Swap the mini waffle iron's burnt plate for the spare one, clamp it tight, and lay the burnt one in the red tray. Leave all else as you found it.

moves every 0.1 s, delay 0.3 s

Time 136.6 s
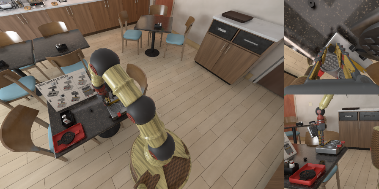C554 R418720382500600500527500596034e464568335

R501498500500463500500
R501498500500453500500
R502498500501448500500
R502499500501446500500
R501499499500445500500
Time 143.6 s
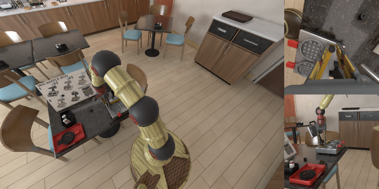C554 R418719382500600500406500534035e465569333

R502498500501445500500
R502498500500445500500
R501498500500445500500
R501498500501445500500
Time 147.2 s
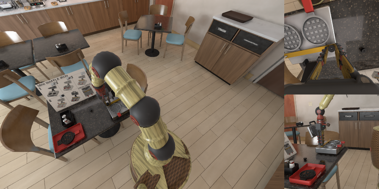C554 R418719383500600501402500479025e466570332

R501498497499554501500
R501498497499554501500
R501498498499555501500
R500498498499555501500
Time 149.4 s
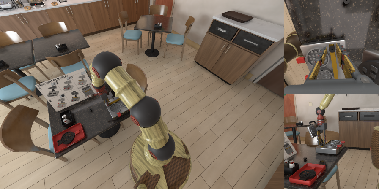C554 R418720382500600500436500576035e466570333

R501498500501445500500
R501498500500445500500
R502499500500445500500
R502499500501445500500
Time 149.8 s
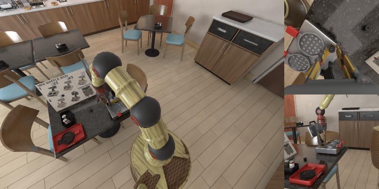C554 R418720382500600500400500504035e466570332

R501499500501446500500
R501498500500446500500
R501499500500445500500
R501499500501445500500
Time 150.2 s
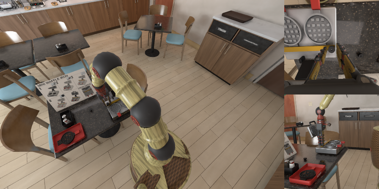C554 R418720382500600500430500428035e466570332

R501499499501445500500
R501498500501445500500
R501498500500446500500
R502498500500446500500
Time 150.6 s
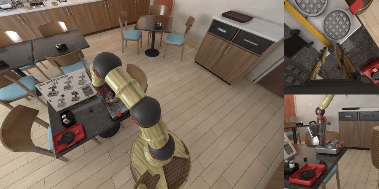C554 R418720382500600500506500400035e466571333

R502498500501445500500
R501498499501445500500
R501498499500446500482
R501498500500451500500
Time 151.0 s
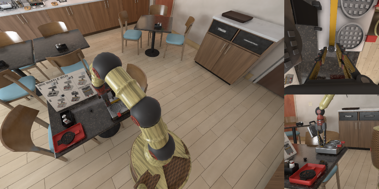C554 R418720382500600500578500438035e466571332

R501499500500458500500
R501499500500475501500
R501498500500495501500
R502498500500517500500
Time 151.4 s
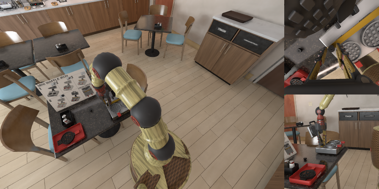C554 R418720382501600500599499510032e466571333

R502498500500535500500
R502498500500547500500
R502498500500553500500
R502498500499554500500
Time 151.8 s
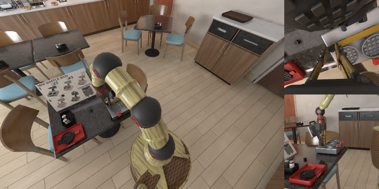C554 R418720382500600500600500506025e466571332

R502498500499555500500
R502498499499555500500
R503498499499555500500
R503498499499555500500
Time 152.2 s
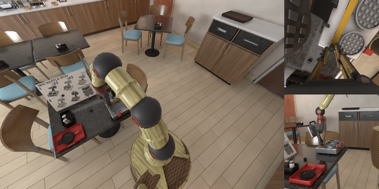C554 R418720382500600500574500433024e467571332

R503498499499555500500
R503498498499555500500
R503498498499555500500
R502498498498555500500
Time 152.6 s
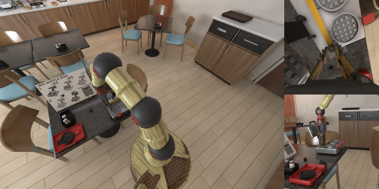C554 R418720382500600500511500401024e467571332

R502498498498555500500
R502498498499555501500
R502498498499555501500
R502498498498555501500
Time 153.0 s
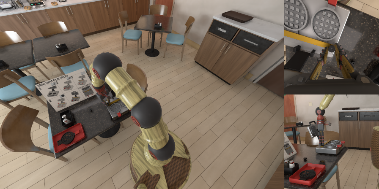C554 R418720382500600501426501433024e466571332

R501498498498555501500
R501498498499555501500
R501498498499555501500
R501498498499555501500
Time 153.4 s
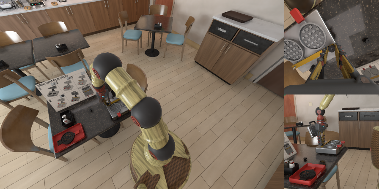C554 R418720383500600501400500499024e466571332

R501498498499555501500
R500498498499555500500
R500498499499554500510
R500498499499550500500
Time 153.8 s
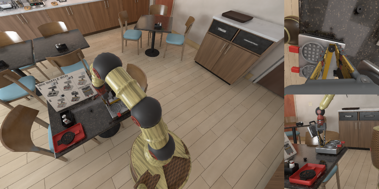C554 R418720382500600500440500580024e466571332

R500498499500542500500
R501498499500525500500
hold
hold
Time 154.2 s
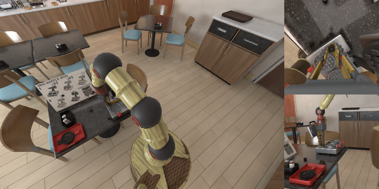C554 R418720382500600500513500599024e466571332

hold
R501498500500500501500
Re492498509
Re491498509
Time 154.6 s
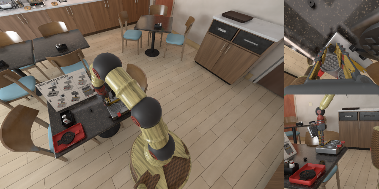C554 R418720382501600500528499596035e466571332

R501499500
Re492501508
hold
hold
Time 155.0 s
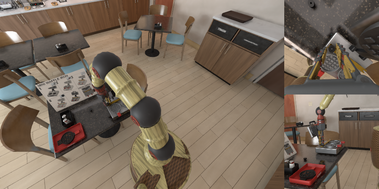C554 R418720382500600500528500596035e466570333

R502499499500483500500
R502498499500465500500
R501498500500455500500
R501498500500450500500
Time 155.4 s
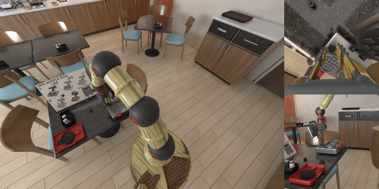C554 R418720382500600500524500597035e466570333

R502499500501448500500
R501499500501448500500
R501498499500448500500
R501498500500448500500
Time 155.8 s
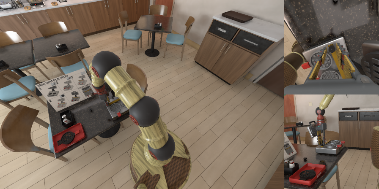C554 R418720382500600500456500590035e466570333

R501498500501448500500
R501498500501447500500
R501498500500447500500
R501498500500448500500
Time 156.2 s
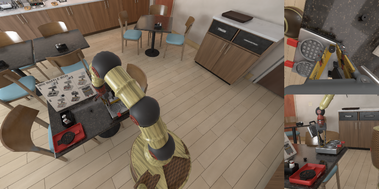C554 R418720382500600500405500531035e466570333

R502499500500448500500
R502499500501448500500
R501498500501448500500
R501498500501448500500
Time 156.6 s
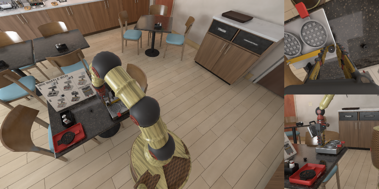C554 R418720382500600500411500454035e466570333

R501498500500448500500
R501499499500448500500
R501499500501448500500
R502498500501448500482
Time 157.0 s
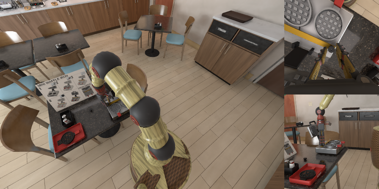C554 R418720382500600500471500404035e466570333

R502498499500452500500
R501498499500460500500
R501499500500477500500
R501498500500495500500
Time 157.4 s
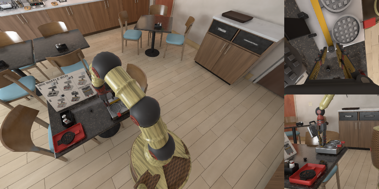C554 R418720382500600500547500412035e466570333

R501498500500516500500
R502498499500534500500
R502498499500545500500
R502498499499551500500
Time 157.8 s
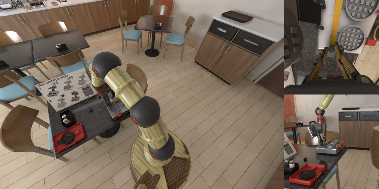C554 R418720382500600500567500426025e466570333

R502498499499553501500
R502498498499553501500
R502498498499553500500
R502498498499553500500
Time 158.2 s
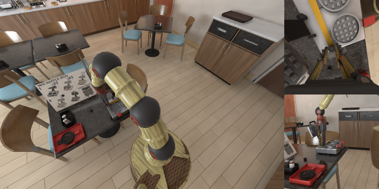C554 R418720382500600500516500401025e466570333

R502498498499554500500
R502498498498554500500
R502498498498553501500
R502498498499553501500
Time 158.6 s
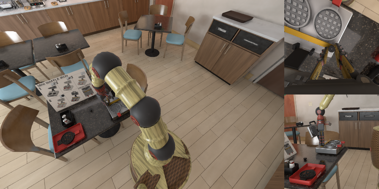C554 R418720382500600501433501426024e466570332

R501498498499554501500
R501498498499554501500
R501498498499553501500
R501498498499553501500
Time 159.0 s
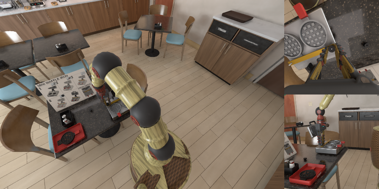C554 R418720382500600501401500486024e466570332

R501498498499554501500
R501498498499554501500
R501499499499553501500
R501499499499552501510
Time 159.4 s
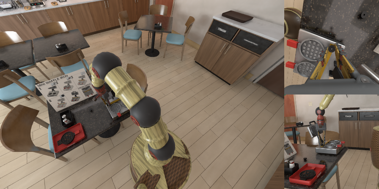C554 R418720382500600500428500569024e466570332

R501498499499548500500
R501498499499541500500
R501498499500524500500
R501499500500508500500
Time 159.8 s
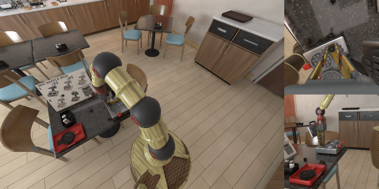C554 R418720382500600500498500600024e466571333

Re494499507
hold
R501498500
hold
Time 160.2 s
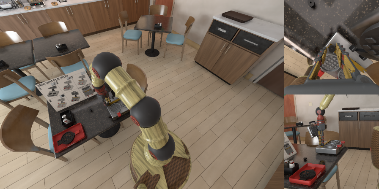C554 R418720382500600500528500596035e465570333

hold
hold
hold
R501496500
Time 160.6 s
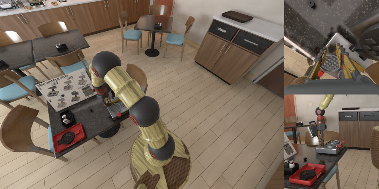C554 R418720382500600500528500596035e465570333

R501491500
R500482499500497500500
R499475499500493500505
R496478498500482501500
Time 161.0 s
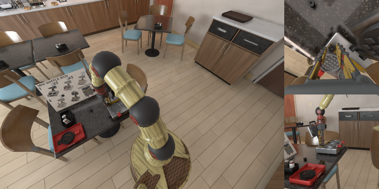C554 R418719382500600500527500596035e466569333

R493488496500469500500
R489495495500459500500
R486498495500453500500
R487499495501451500500
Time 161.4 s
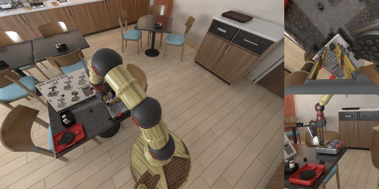C554 R415711382500600500500500600040e467565330

R488499495501451500500
R488499494500451500500
R488500495500452500500
R487500495500452501500
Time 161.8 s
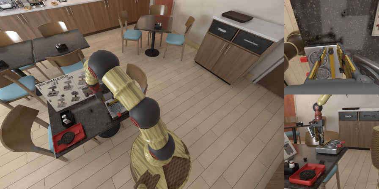C554 R409711379500600501433500574040e464567328

R487500494500451501500
R483501495500451500500
R477505497500451500500
R466512499500451500500
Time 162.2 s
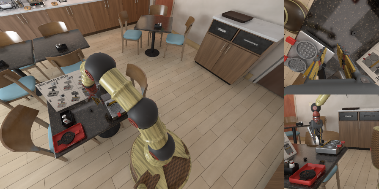C554 R403712377500600500400500510040e461568327

R456517501501451501500
R450520502501452501500
R452521502500455501500
R464521501500466501500
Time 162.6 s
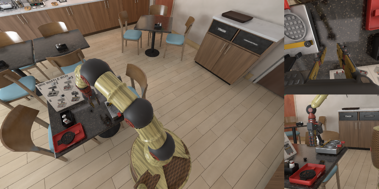C554 R388717377501600500421500439040e451578329

R478518501501479501500
R491511500501490502500
R498504500
R502501501
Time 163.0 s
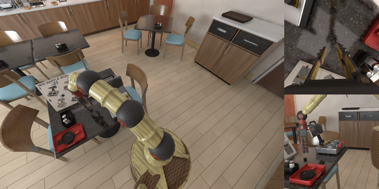C554 R372727377502600500462500408040e442593330

hold
R501499500500500500500
hold
hold
